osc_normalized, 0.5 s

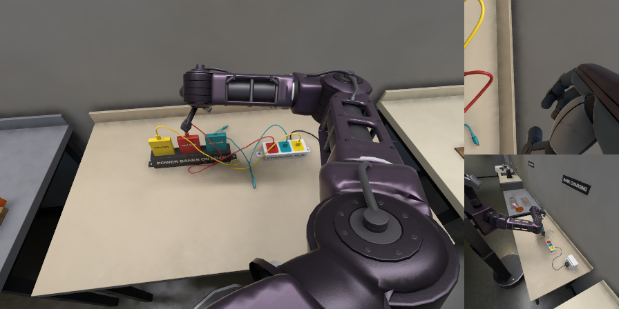R 548 -282 216, 15 -50 -85, 98 17 7, 14, tips 14 21 91, 15 58 92, 5 37 62, -8 34 56, -18 33 50. Base. Head -38 53. Camera 110 -49 628, 48 -37 -80, -62 -79 0

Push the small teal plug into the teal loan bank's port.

[0.251, -0.362, -0.125, 0.111, 0.069, -0.610, 0.65, 0.000, 0.000, 0.000, 0.000, 0.000, 0.000, 0.000, 0.000, 0.000, 0.000, 0.000, 0.000, 0.000, 0.000, 0.000, 0.000, 0.000, 0.000, 0.000, 0.000]
